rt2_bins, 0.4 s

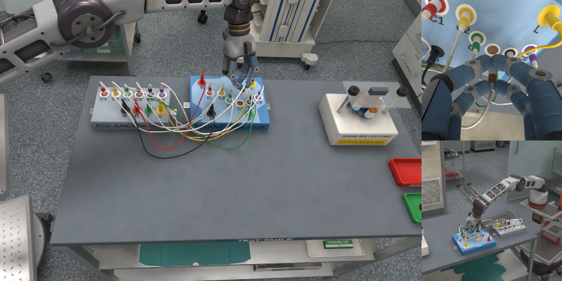R 1064 -21 117, 3 -37 -93, 99 10 -1, 0, tips 18 -7 146, 18 6 146, -18 9 146, -18 -9 146. Base. Camera 705 -570 767, 25 49 -84, 93 -35 8

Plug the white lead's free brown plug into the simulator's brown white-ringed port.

0 128 128 126 126 130 128 255 128 128 128 128 128 128 128 128 128 128 128 128 128 128 128
